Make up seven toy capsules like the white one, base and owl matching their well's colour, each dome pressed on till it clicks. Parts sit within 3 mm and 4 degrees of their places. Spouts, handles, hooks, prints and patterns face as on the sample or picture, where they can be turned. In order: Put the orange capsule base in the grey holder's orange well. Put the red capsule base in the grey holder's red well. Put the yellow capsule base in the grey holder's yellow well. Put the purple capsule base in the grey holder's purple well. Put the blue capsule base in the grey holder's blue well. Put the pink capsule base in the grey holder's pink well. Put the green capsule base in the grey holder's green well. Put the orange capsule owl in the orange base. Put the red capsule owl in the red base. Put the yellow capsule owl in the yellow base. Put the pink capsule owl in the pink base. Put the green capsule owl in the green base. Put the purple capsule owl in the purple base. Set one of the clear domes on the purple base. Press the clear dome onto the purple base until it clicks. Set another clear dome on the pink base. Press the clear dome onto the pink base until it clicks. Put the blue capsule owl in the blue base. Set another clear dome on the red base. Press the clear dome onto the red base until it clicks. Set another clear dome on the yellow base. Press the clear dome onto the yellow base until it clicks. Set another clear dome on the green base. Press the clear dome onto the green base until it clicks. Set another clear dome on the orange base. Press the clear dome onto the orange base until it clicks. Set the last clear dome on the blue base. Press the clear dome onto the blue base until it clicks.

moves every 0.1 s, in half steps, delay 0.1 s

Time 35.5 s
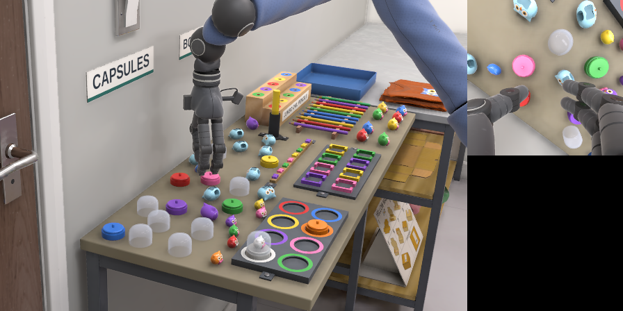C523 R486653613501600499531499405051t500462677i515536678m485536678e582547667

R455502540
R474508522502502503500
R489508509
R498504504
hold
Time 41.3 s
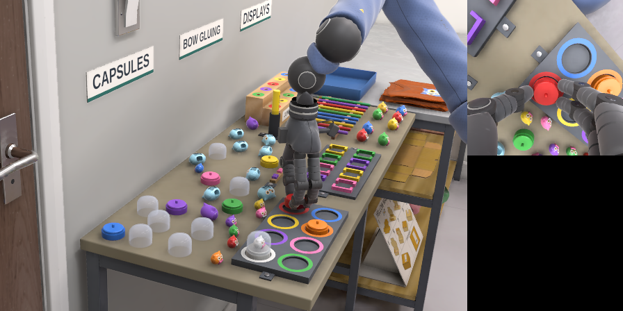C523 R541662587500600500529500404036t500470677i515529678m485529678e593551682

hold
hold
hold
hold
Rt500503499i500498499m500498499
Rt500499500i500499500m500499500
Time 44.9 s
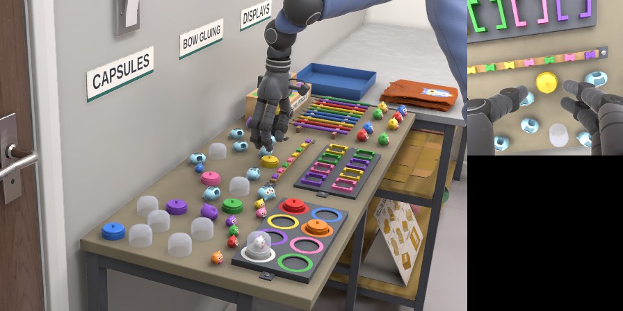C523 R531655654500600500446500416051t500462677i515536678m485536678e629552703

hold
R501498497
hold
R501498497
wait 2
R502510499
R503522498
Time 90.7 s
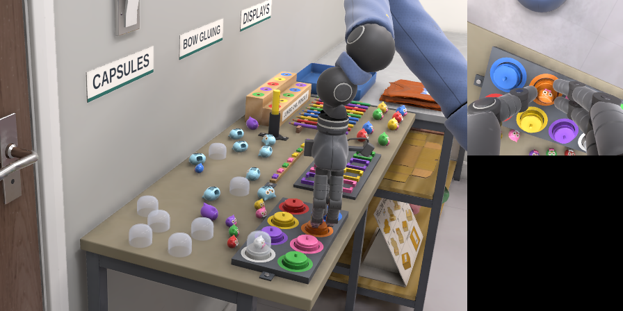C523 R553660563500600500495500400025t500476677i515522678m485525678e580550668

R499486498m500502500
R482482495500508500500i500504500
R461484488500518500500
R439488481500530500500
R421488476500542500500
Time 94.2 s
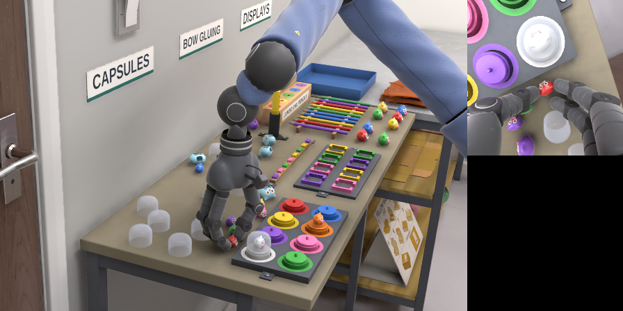C523 R507667549500600500421500439018t500480676i515522678m485519677e561553642

R508474504500502500500
R519460518500504500500
R534452537500504500500
R553456558500506500500
R567468571500510500500
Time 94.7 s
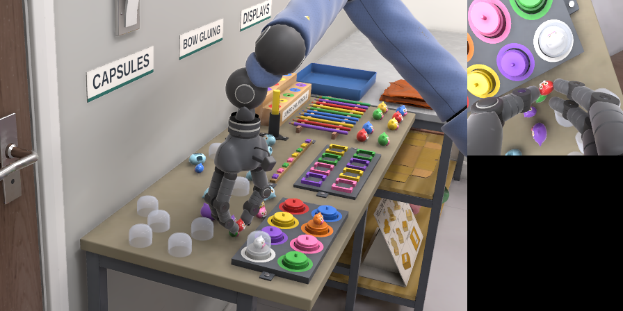C523 R513658557500600499419499442017t500481677i515522679m485517677e567551652

R574476578502512499500
R575482580502512499500e545520585
R571482577502510499500
R569482574502510499500
R565486568503508498500e557504560
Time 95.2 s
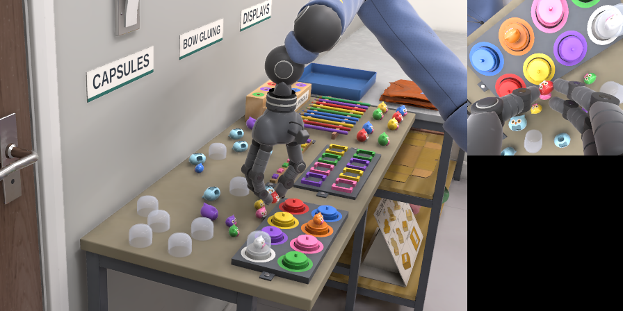C523 R531653578499600499413498451017t500481677i515522679m485517677e580558677

R557490560503508498500e579470539
R543496543e569464521
R527506525e541480511
R509508511501502497500e515494504
R502502503e504500502
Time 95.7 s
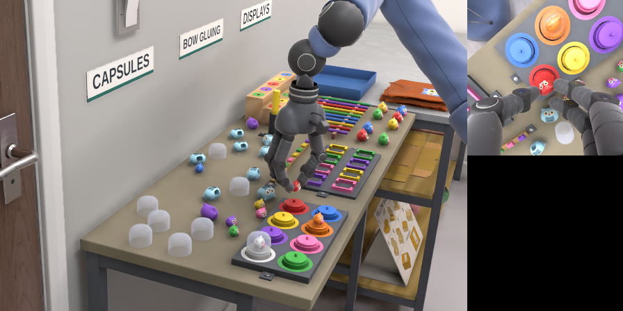C523 R540653588500600500411500454016t500481677i515522679m485517677e593552684

R503498501500500500500
hold
hold
R504506499e498500501
R506516501500502500500e502496499
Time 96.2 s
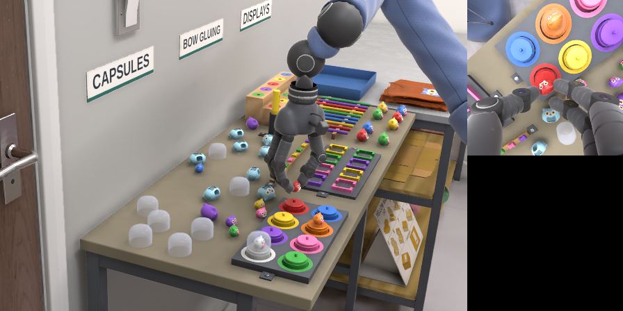C523 R540654588500600500411500454016t500481677i515522679m485517677e594551684

R506522501e503494498
R503524501e502496496
R503518501e499500498
R503510501
R503502501
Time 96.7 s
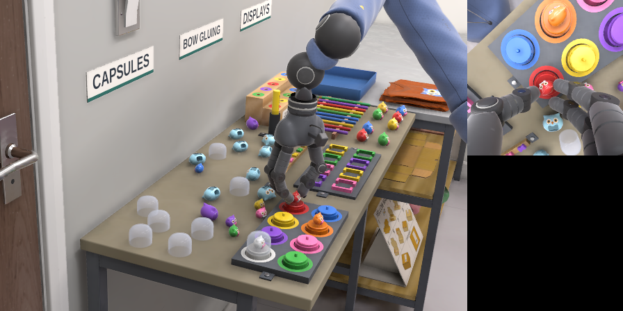C523 R541660589500600500411500455016t500481677i515522679m485517677e595550683

hold
hold
Rt500502499i500496498
Rt500501500i500498499
Rt500499500i500501500m500501500
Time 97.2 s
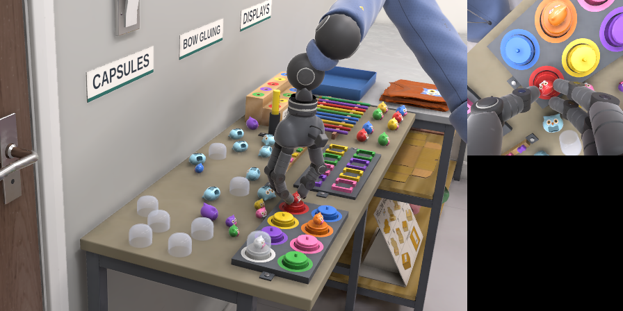C523 R541660589500600500411500455017t500480677i515522678m485517677e595550683

Rt500498500i500502500m500502500
Rt500497500i500503500m500504500
Rt500497500i500503500m500503500
Rt500497500
Ri500499500m500502501
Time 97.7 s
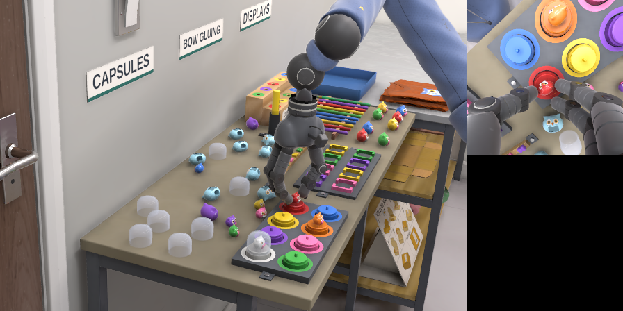C523 R541660589500600500411500455024t500476677i515525678m485521677e595550683

Rt500497500i500500499m500504501
R500488500m500504501
R498476501i500501500
R479470504501504502500m500502500
R456470510500508500500
R437484513500510500500
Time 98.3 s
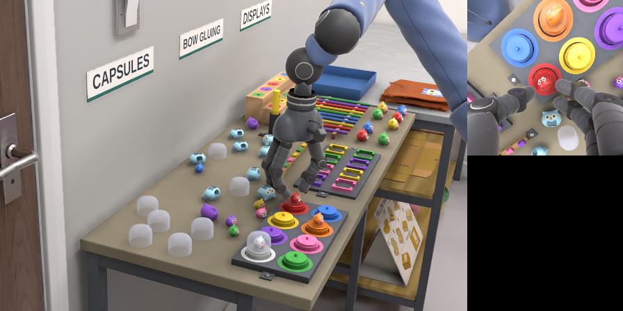C523 R538656589500600500410500456029t500474677i515525678m485524678e596548682

R426498516500512500500
R440504514501510502500
R462502508501506502500
R485496503
R498496501
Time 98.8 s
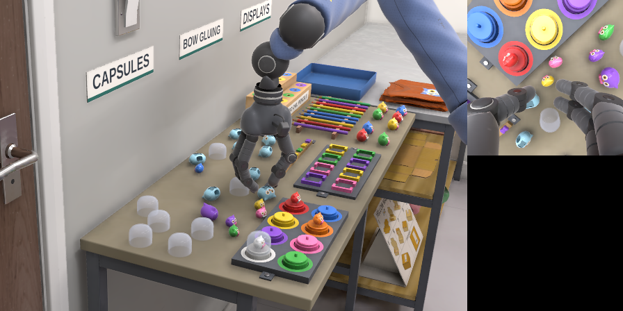C523 R522655592501600500407501464029t500474677i515526678m485525678e590548677

hold
hold
R502508499
R502520499
R503530501e486518507
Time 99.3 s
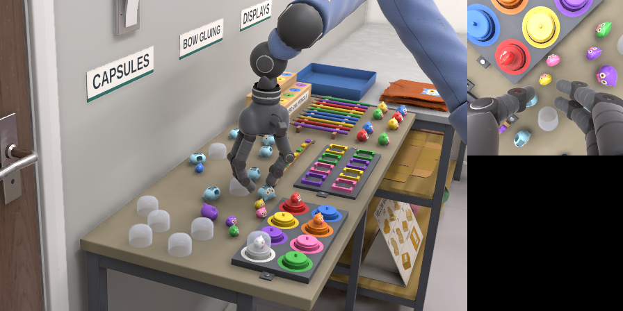C523 R522657592500600500407500464029t500474677i515526678m485525678e589549677

R503534501e486518507
R503532501
R503524501
R503514501
R503506498t500505500i500495500m500496500
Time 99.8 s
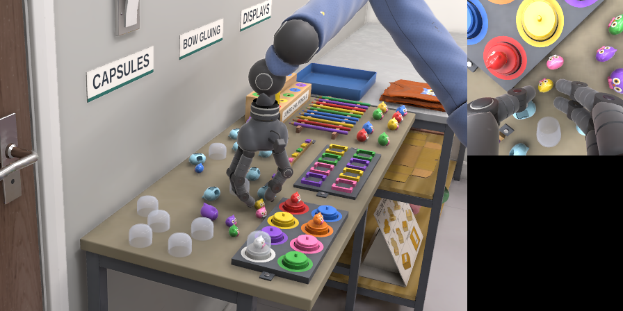C523 R522665592500600500407500464029t500474677i515526678m485525678e586552678

R502502499t500506500m500495500
R502500499i500494500
Rt500505500i500494500m500495500
R503498501t500501500i500499500m500499500
Rt500504499i500497499m500499500
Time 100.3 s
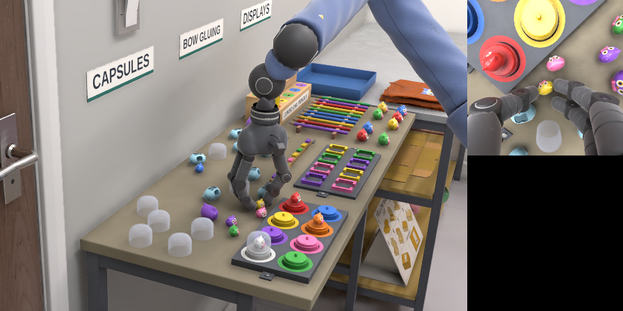C523 R522667592500600500407500464019t500479677i515521679m485520678e586553678

Rt500503498
R502496499t500505498i500495498m500498499
R502488499
R505478497
R512462485500496500500
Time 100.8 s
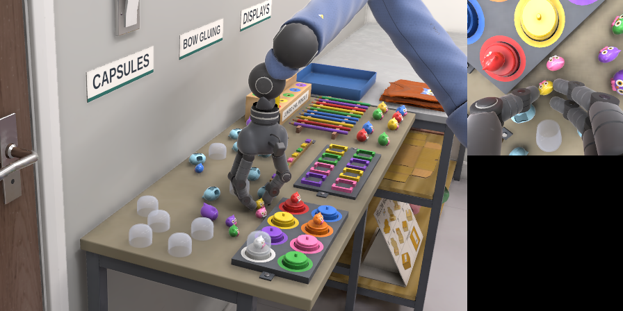C523 R522666592500600500407500464017t500480676i515521679m485518677e586553678

R519452468500490500500
R530454444500484500500
R539464428500480500500
R536474432500480500500e495476465
R533480442500484500500e494480470
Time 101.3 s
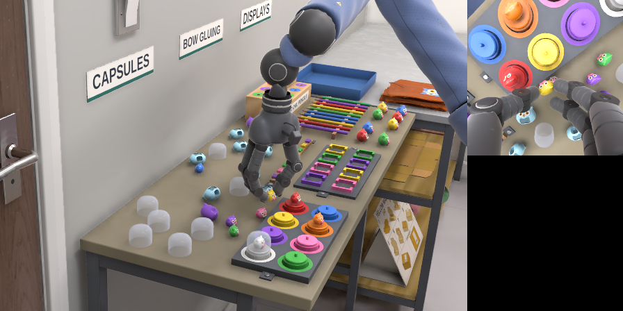C523 R529655579500600501412500452017t500480676i515521679m485518677e588544669

R524486457497490499500e493490483
R515492476497496499500e493500493
R508494490
hold
hold
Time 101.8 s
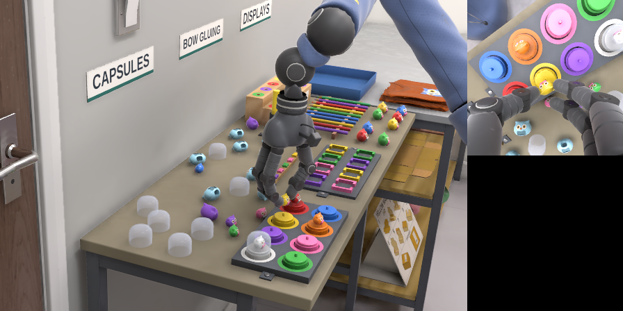C523 R533653572500600500415500447017t500480676i515521679m485518677e588542666

R502498499
hold
hold
R503508501
R506518501500498500500
R503524501
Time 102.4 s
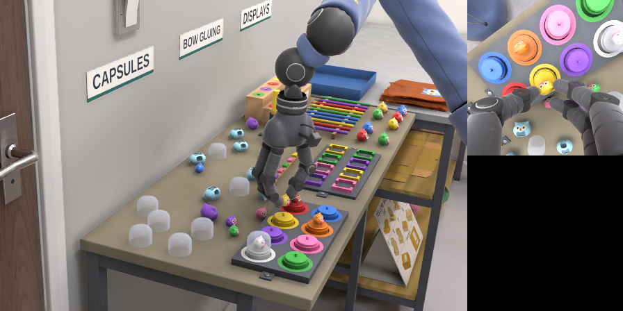C523 R533654571500600500415500447017t500480676i515521679m485518677e587542666

R503524501
R503518501
R503508501
R503502501
hold
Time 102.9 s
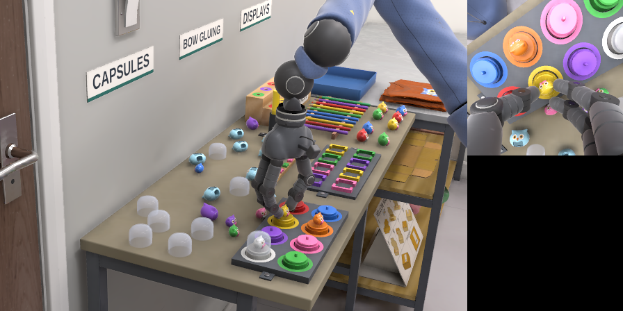C523 R533660571500600500416500446017t500480676i515521678m485518677e584545667

hold
Rt500502500i500496499
Rt500501500i500499500
Rt500499500i500501500m500501500
Rt500498500i500502500m500503500
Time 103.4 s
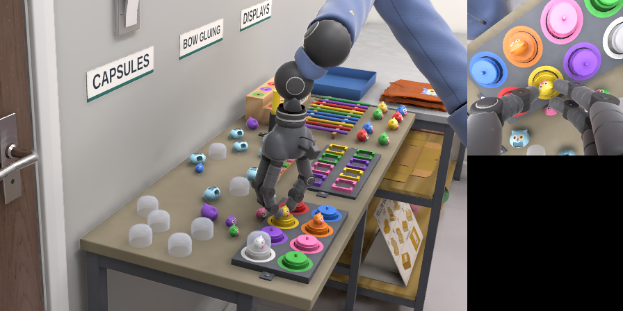C523 R533660572500600500416500446017t500480677i515521678m485518677e584545667

Rt500497500i500503500
Rm500503500
hold
Rt500498500i500500499m500502501
R501496502t500497500i500501500m500504501
R494494506500498500500i500501500
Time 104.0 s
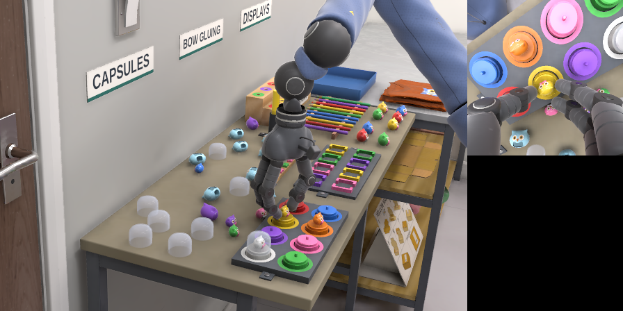C523 R533660572500600500416500446025t500476677i515524678m485522678e584545667

R487490513500492500500i500501500
R478486522500484500500
R473484528501480502500
R468482531501478502500
R468482531501476502500
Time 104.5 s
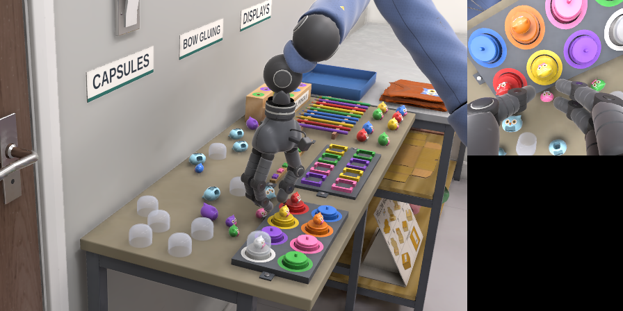C523 R526657578500600500424500435029t500474677i515525678m485525678e586545668

R473486525500482500500
R484490516500490500500
R493492507501496502500
R499494503
hold
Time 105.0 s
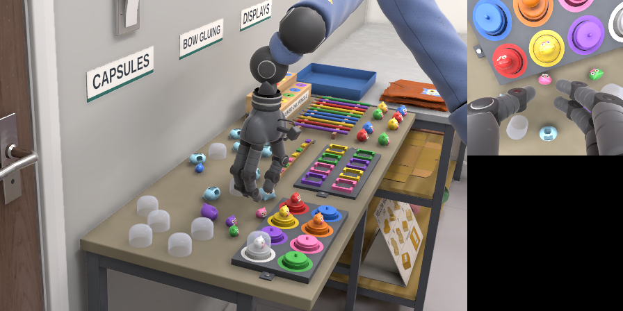C523 R522655581500600500431500428029t500474677i515525678m485525678e587544669

hold
R503510501
R503520501
R503530501
R503534498e481514501
